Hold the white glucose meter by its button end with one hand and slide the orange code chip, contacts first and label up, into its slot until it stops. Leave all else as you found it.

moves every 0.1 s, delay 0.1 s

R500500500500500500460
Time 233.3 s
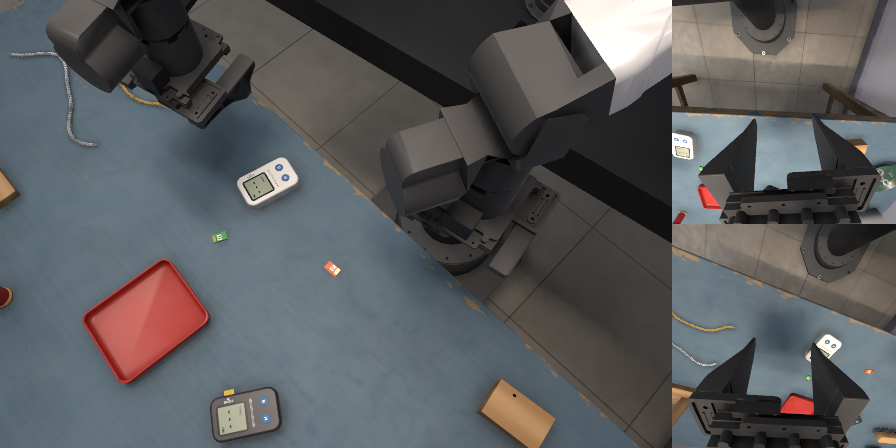C567 R462630356500600499578499438075 L540630314499600500578501438075

R504502493498496499460 L498500493496500503500
R510506482495489498460 L496500482490500507500
R517510469491479497478 L492501470482500513500
R523515458488470496500 L488500459475499518500
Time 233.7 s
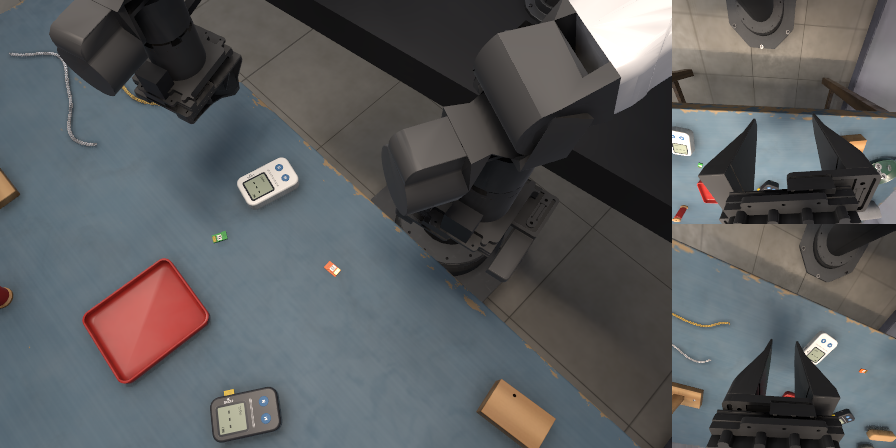C567 R465631351502600494584495447026 L539631309493599491578500438075

R526517452486464496500 L484500451470498522500
R527517448484462496500 L482501448468496524500
R528516448483461497500 L483502448468494523500
R528516448482461497500 L484502450470492522500
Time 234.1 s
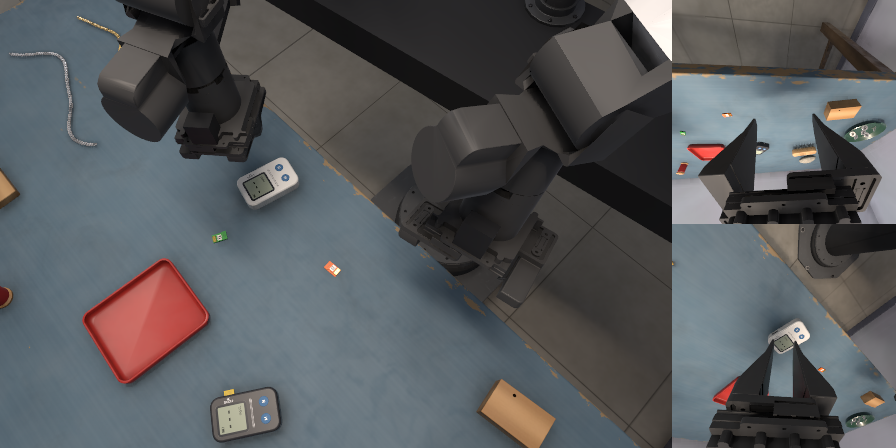C567 R474637336513597480598485487026 L534632293471585456581497441075

R529517448481461498500 L486504454473491519500
R529517448481461498500 L489508460477490516500
R528517448480462499500 L493507468483491512500
R529516448480462499500 L495508476488493508500
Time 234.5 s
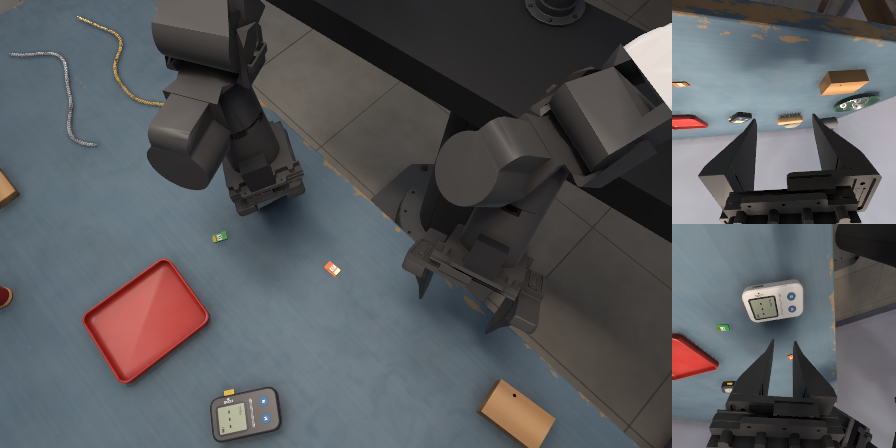C567 R483641322525592470594484529026 L530634280463565434587498450075

R527515451480465499500 L499508485492496504500
R525514456481468500500 L502509492
R521512464484474500500
R518510473488480500500
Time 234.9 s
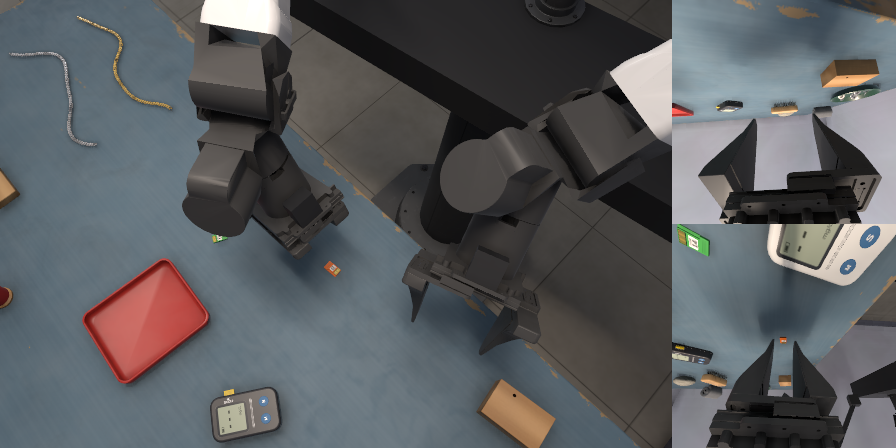C567 R492646306540583462573496568026 L528635276462556427589500454075

R513507481492487500500 L504505498
hold
R504503494498496499500
hold
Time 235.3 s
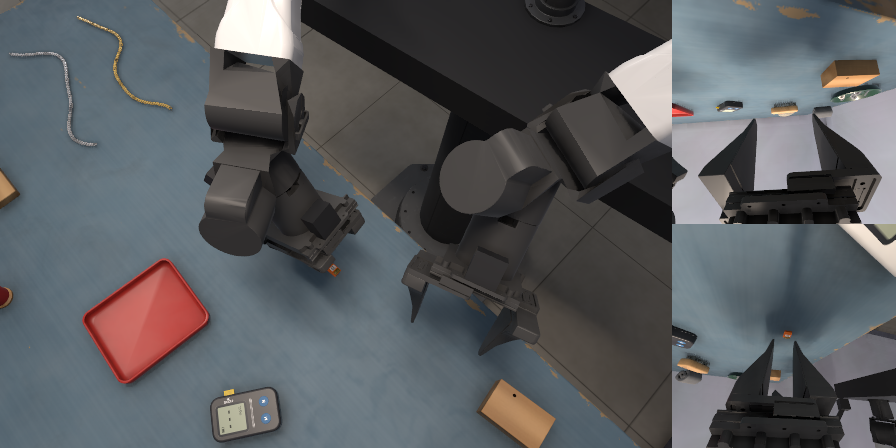C567 R495648302544581461566500575026 L528635276462556427589500454075

hold
hold
R503503498
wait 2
R507510499501502498500
R511517500501504496500
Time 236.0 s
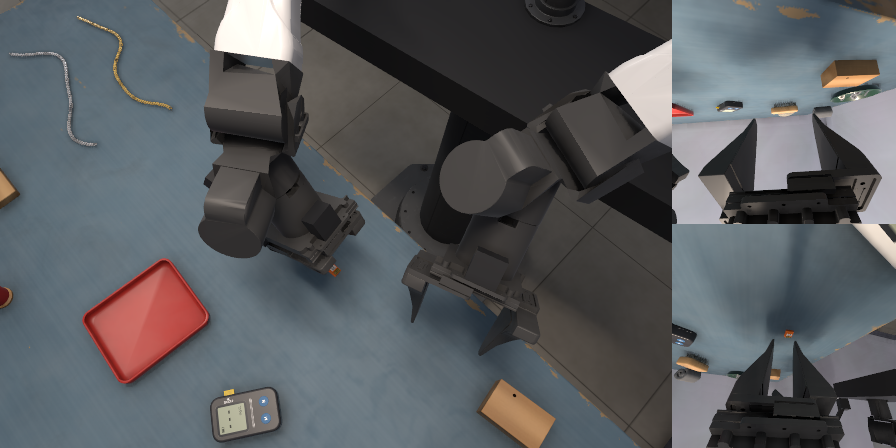C567 R495648301544581461566500575026 L528635276462556427589500454075

R512519500501505496500
R511518503502504496500
R509515502502504497500
R508513502501503497500
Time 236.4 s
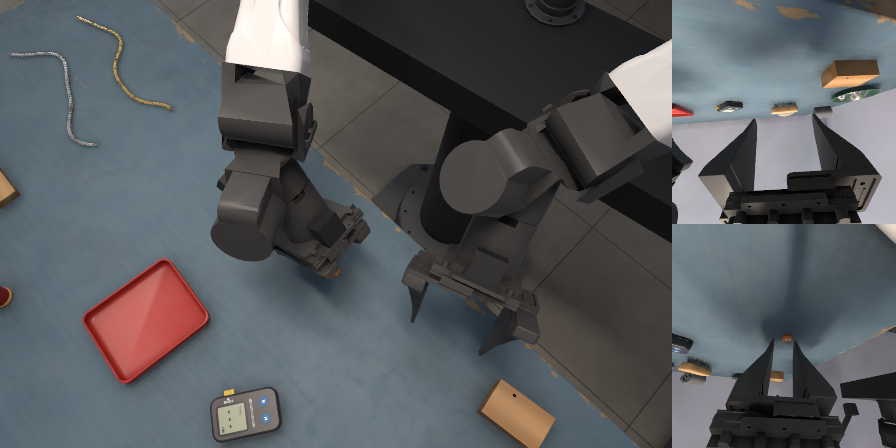C567 R497651301545579458570499572026 L528635276462556427589500454075

R507512502501502497500
R507512502501502497500
R507510502
R506509501501501498500
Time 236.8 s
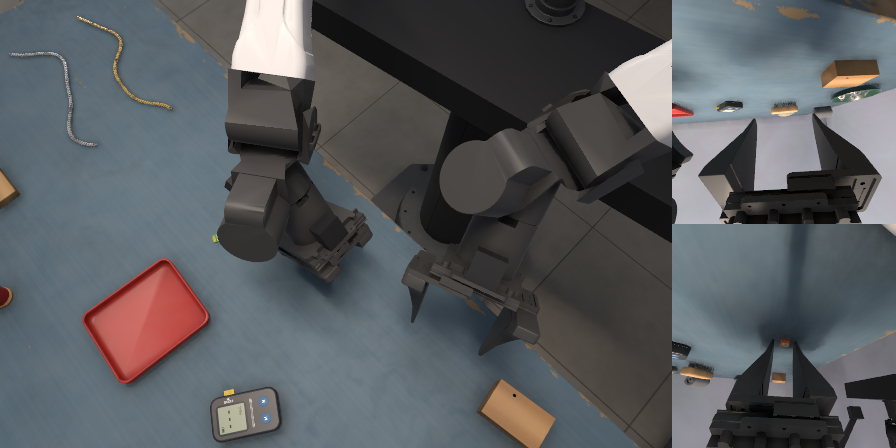C567 R498653301545578457572497569026 L528635276462556427589500454075

R506509502
hold
hold
R506509502501500499474
hold
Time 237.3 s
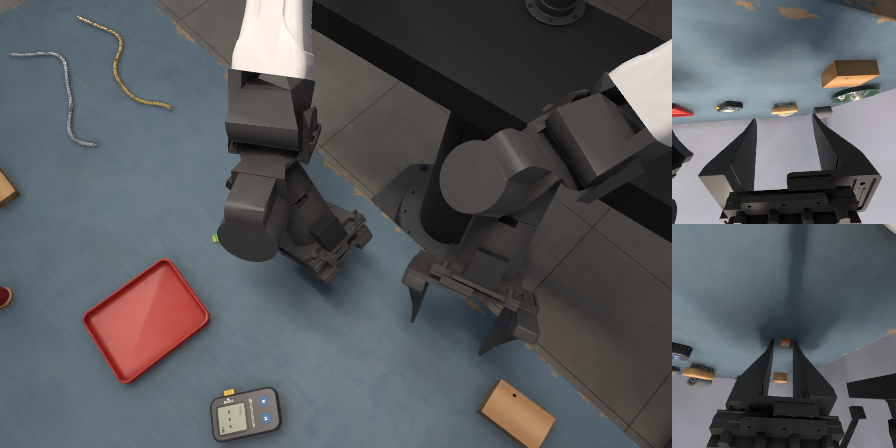C567 R498653301544578456573497568026 L528635276462556427589500454075

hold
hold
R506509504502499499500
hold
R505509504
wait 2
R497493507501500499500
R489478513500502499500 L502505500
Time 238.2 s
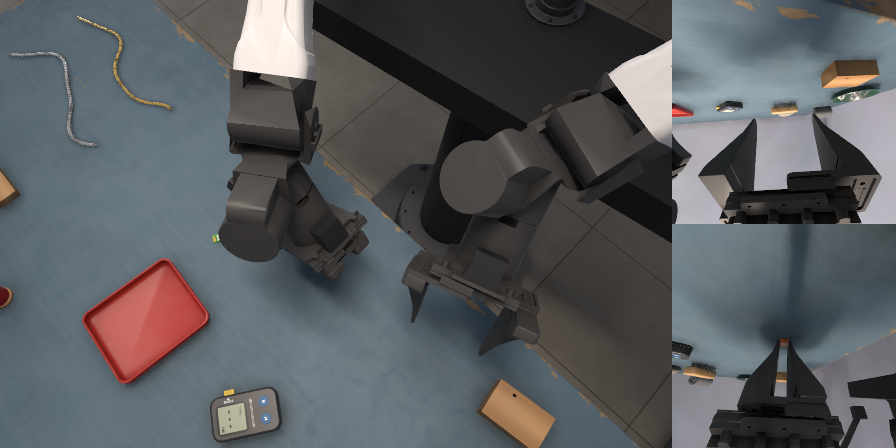C567 R498653300544578456573497568011 L528635276462556427589500454075

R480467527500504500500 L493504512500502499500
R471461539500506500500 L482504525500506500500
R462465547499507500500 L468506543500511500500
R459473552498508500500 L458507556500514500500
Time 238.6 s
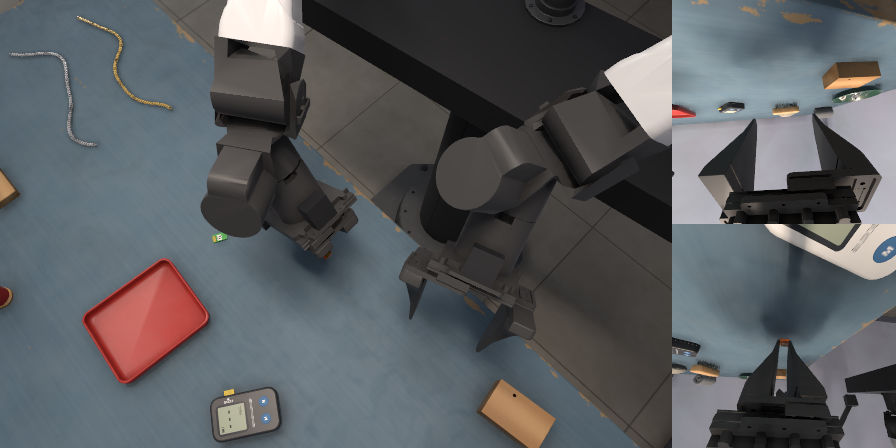C567 R493647308543579456576496565012 L526636279460556428588499452075

R459484556499508500500 L453507562499516500500
R461492559500507500500 L453507565499516500500
R461497557499507499500 L454509567500517500500
R462501555499508499500 L454510569501518499500
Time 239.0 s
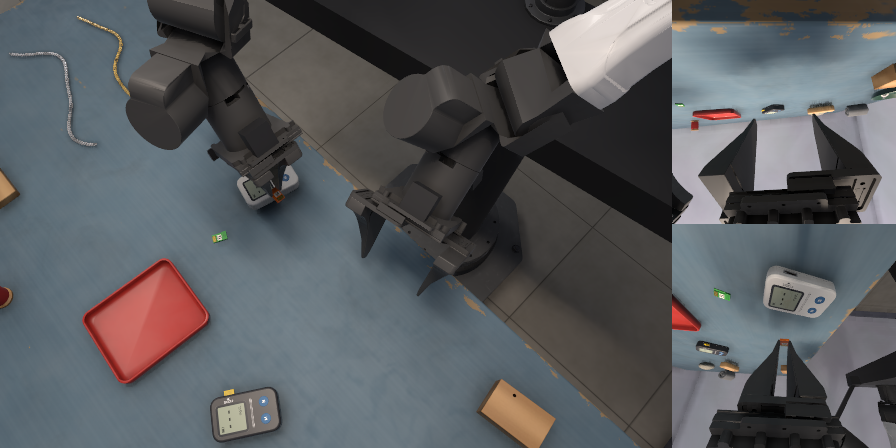C567 R476640327537579451582497557011 L509638301446556437576500435075

R463506550498508499500 L454510569501519499500
R468510543498507500500 L455510568500519499500
R478517530499505499500 L459509563500517499500
R488520518 L464509556500515498500
